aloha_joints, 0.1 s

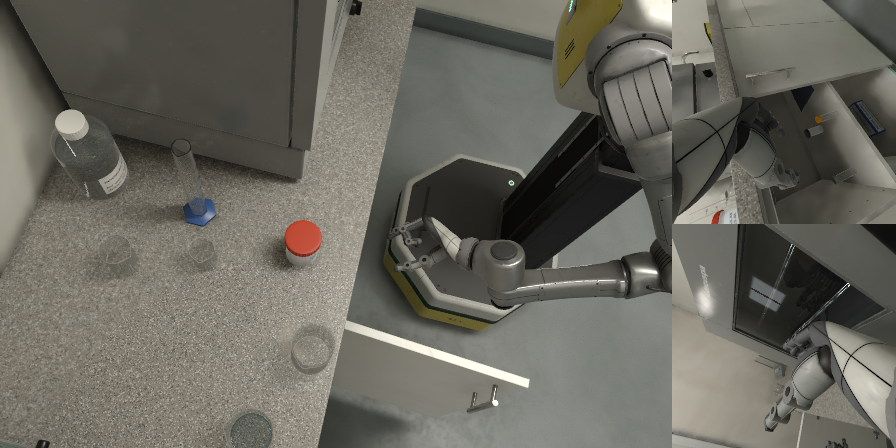R joints 23 20 -11 135 -115 57 -91, 416 37 728, -21 97 10, 97 22 -14, 104, tips 9 -10 133, 25 112 135, 7 113 135, -11 113 131. L joints -45 17 10 115 -93 32 32, 318 367 286, 77 37 -52, -38 92 9, 39, tips 12 -13 134, 16 -88 135, 7 -47 81, -11 -43 71. Torso joints 785. Camera 459 842 1455, 0 -39 -92, -97 -22 10
[-0.778, 0.297, 0.166, 2.001, -1.627, 0.553, 0.554, 0.37, 0.012, -0.013, 0.134, 0.016, -0.088, 0.135, 0.007, -0.047, 0.081, -0.011, -0.043, 0.071, 0.407, 0.352, -0.184, 2.350, -2.009, 0.999, -1.587, 1.00, 0.009, -0.010, 0.133, 0.025, 0.112, 0.135, 0.007, 0.113, 0.135, -0.011, 0.113, 0.131, 0.785]

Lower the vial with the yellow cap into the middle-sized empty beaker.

[-0.743, 0.350, 0.140, 1.964, -1.617, 0.578, 0.712, 0.37, 0.012, -0.013, 0.134, 0.016, -0.088, 0.135, 0.007, -0.047, 0.080, -0.011, -0.043, 0.071, 0.405, 0.352, -0.184, 2.349, -2.008, 0.998, -1.590, 1.00, 0.009, -0.010, 0.133, 0.025, 0.112, 0.135, 0.007, 0.113, 0.135, -0.011, 0.113, 0.131, 0.785]
